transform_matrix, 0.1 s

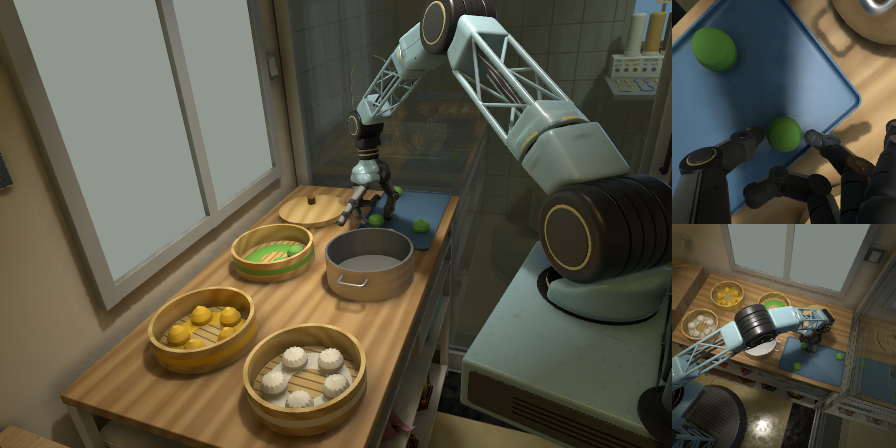R 697 -402 31, -16 14 -98, 51 86 4, 54, tips 0 -39 176, 30 126 156, 0 39 178, -30 -25 119. Camera 11 672 654, 55 -70 -45, -81 -58 -8
matrix: -0.844 0.513 -0.159 0.697 0.496 0.858 0.136 -0.402 0.206 0.036 -0.978 0.031; gripper: 0.054; thumb: 0.000 -0.039 0.176; index: 0.030 0.126 0.156; middle: 0.000 0.039 0.178; ring: -0.030 -0.025 0.119

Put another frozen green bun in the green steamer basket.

matrix: -0.844 0.513 -0.158 0.696 0.496 0.858 0.136 -0.402 0.205 0.036 -0.978 0.031; gripper: 0.052; thumb: 0.000 -0.037 0.176; index: 0.030 0.125 0.156; middle: 0.000 0.036 0.179
